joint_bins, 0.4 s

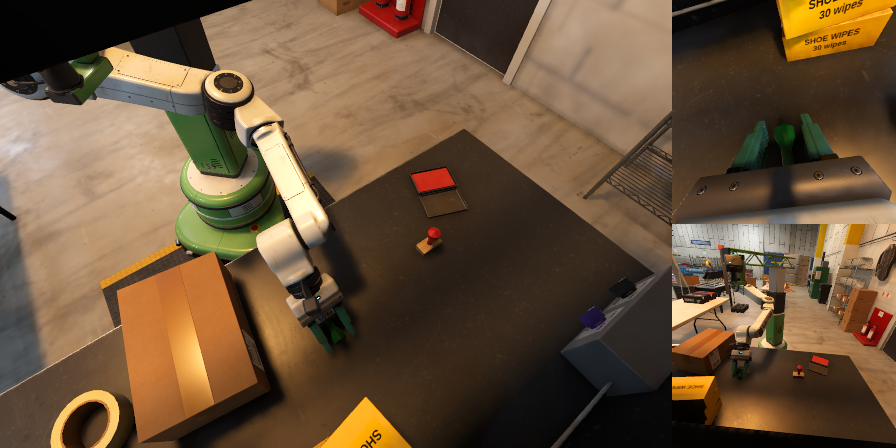R joints -104 77 95 65 -65 -36 165, 654 651 28, 47 54 -70, 71 -70 -7, 46. Torso joints 446. Camera 810 688 713, -52 -11 -85, -18 98 -2

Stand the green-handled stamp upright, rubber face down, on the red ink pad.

130 126 128 124 128 130 130 125 128
